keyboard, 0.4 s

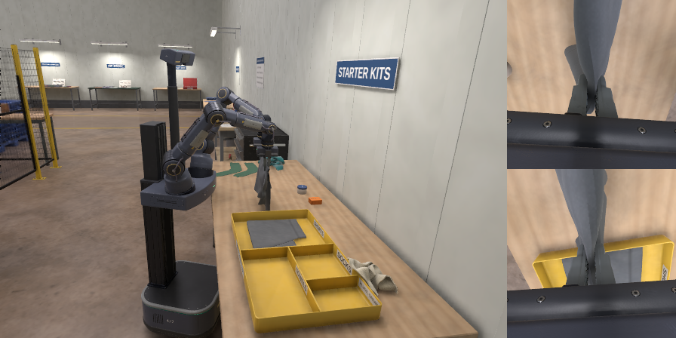R 84 512 1636, 0 100 0, 100 0 9, 8. L 66 503 1820, 0 100 0, -100 0 -6, 8. Base. Camera 1594, 1 30 95, 100 -2 0

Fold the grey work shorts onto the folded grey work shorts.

R> d9 r26 s23 e5 x3 L> d22 r26 s24 e5 x3
